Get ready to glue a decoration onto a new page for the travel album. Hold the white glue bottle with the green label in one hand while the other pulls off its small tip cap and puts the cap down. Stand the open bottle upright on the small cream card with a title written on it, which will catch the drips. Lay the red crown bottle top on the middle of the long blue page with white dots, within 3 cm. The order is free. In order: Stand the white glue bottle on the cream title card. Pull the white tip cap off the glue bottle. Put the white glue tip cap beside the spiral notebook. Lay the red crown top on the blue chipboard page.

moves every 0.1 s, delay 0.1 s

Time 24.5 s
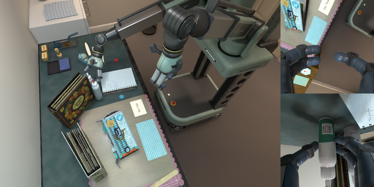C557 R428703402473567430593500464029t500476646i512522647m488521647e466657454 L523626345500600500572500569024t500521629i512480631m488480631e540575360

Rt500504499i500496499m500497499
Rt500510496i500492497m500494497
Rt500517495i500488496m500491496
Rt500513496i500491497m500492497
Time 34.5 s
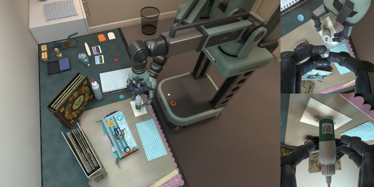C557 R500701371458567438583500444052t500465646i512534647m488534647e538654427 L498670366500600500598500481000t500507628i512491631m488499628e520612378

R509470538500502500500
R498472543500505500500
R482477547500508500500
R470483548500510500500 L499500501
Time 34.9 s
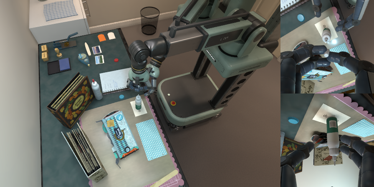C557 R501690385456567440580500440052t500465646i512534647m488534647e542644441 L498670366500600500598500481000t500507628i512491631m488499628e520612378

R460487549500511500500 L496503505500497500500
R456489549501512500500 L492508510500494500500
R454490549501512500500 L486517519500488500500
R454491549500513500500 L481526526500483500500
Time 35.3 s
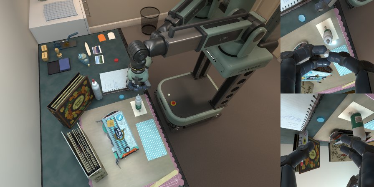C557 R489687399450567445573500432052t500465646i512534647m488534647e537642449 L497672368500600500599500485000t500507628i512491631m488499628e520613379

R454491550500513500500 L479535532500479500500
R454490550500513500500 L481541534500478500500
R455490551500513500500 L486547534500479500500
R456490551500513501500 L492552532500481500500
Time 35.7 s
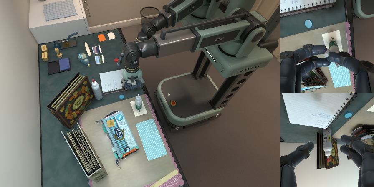C557 R473684416442567453563499422052t500465646i512534647m488534647e529639458 L490683378500600500600500509000t500507628i512491631m488499628e514621386

R458491553500513501500 L500556529500484501500
R460490554501513500500 L506558526500486501500t500494498i500514491
R462490555501513500500 L510555521500489501500
R464490556501513500500 L510550517500492500500
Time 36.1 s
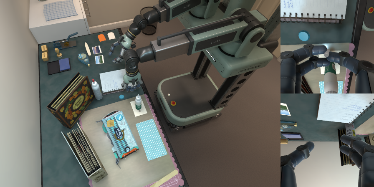C557 R459681433436567462551500414052t500465646i512534647m488534647e520637467 L490702388500600500596500527000t500507629i512491631m488499628e513636395

R466490558500513500500 L507540511500495500500
R468490559500512500500 L504530506
R470490560500512501500 L502518502
R471490561500512501500 L501510501
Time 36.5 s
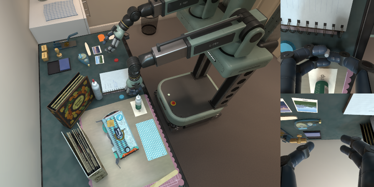C557 R446678455431567472537499407052t500465646i512534647m488534647e511634480 L492716392500600500594500533000t500508629i512492631m488499628e515650399

R473490562501513501500
R474490562501513500500 L500502500
R475490562501513500500
R475490562500513500500
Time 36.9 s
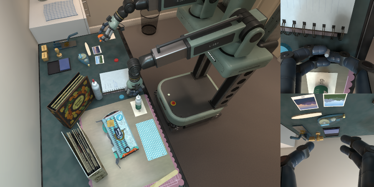C557 R437675473428567482525500403052t500465646i512534647m488534647e507632489 L492718392500600500594500533000t500508629i512492631m488499628e516651399

R475490563500513500500
R476491562500513500500
R477491560500512500500
R479491555500511500500
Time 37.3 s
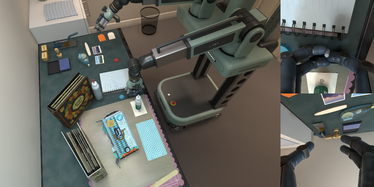C557 R428672497426567493509500400052t500465646i512534647m488534647e498630503 L492718392500600500594500533000t500508629i512492631m488499628e516651399

R483492544500509500500
R488495531501506500500
R493497517
hold
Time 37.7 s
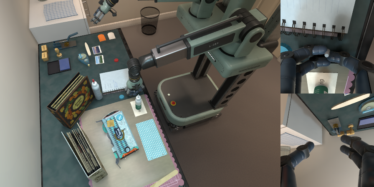C557 R423670509426567499501500400052t500465646i512534647m488534647e493628509 L492718392500600500594500533000t500508629i512492631m488499628e516651399

R499499502500501501500
hold
hold
hold
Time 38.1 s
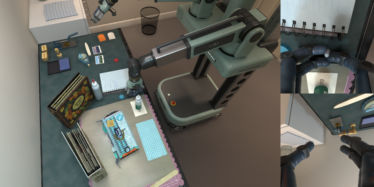C557 R423670510425567500500500400052t500465646i512534647m488534647e493628510 L492718392500600500594500533000t500508629i512492631m488499628e515651399

Lt500497498i500507495m500502499
Lt500501500i500501500m500501500
Lt500502500i500498500m500498500
Lt500504500i500496500m500495500
Lt500509500i500490500m500488501
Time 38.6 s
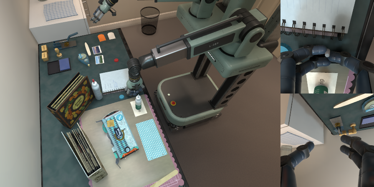C557 R423670510425567500500500400052t500465646i512534647m488534647e493628510 L492718392500600500594500533000t500510630i512491631m488499628e516651399

Lt500510500i500490499m500487502
Lt500506500m500489502
hold
Lt500499500i500501500m500496501
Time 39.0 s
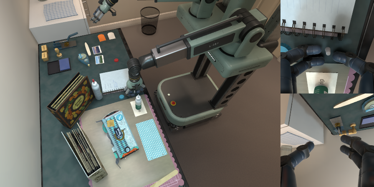C557 R423670510425567500500500400052t500465646i512534647m488534647e493628510 L492718392500600500594500533018t500519630i512481631m488487630e515651399

Li500503500
L500496500
L500492500
L497483500
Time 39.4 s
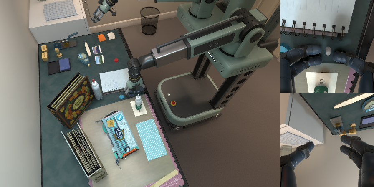C557 R423670510425567500500500400052t500465646i512534647m488534647e493628510 L492718392500600500594500533019t500518630i512482631m488483630e515651399

L493474500
L484466504t500508500i500492500m500492500
L474463512
L465467525
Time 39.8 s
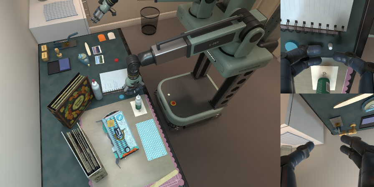C557 R423670510425567500500500400052t500465646i512534647m488534647e493628510 L490711392500600500594500533021t500519630i512482631m488482630e514645399

L461475539
L461483551
L464490559
L466494562
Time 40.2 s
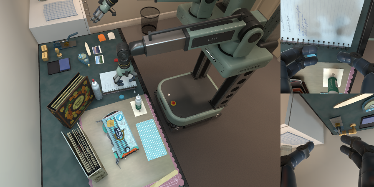C557 R423670510425567500500500400052t500465646i512534647m488534647e493628510 L476701405500600499594500533034t500526629i512475631m488475630e499637412

L468498564
L469499565
L470500565
L472502565
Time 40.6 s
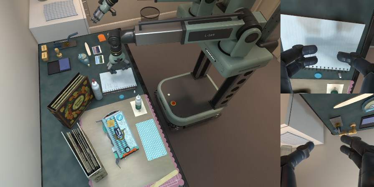C557 R423670510425567500500500400052t500465646i512534647m488534647e493628510 L465700426501600499594500533034t500526630i512475631m488475630e489637429

L475504566
L482509564
L491514559
L500517548
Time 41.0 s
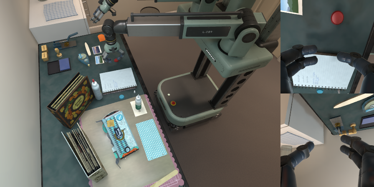C557 R423670510425567500500500400052t500465646i512534647m488534647e493628510 L457702448501600499594500533034t500526630i512475631m488475630e481639448

L506516533
L507511518
hold
hold
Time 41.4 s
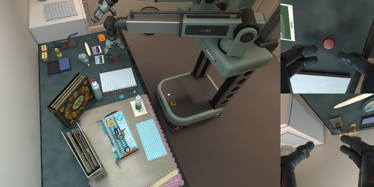C557 R423670510425567500500500400052t500465646i512534647m488534647e493628510 L458707459500600499594500533034t500526630i512475631m488475630e483643455

hold
L500499500
hold
L500500500
L501507500
L501515500
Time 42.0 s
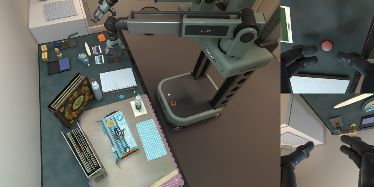C557 R423670510425567500500500400052t500465646i512534647m488534647e493628510 L458708459500600500594500533034t500526630i512475631m488475630e483644455

L501522500
L501523500
L502520500
L503514500
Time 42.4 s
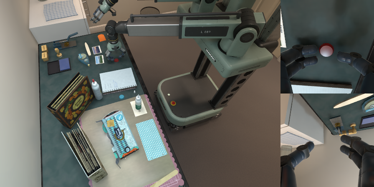C557 R423670510425567500500500400052t500465646i512534647m488534647e493628510 L459716459500600500594500533034t500526630i512475631m488475630e483650455

L510507503
L519503506
L527500509
L532499510
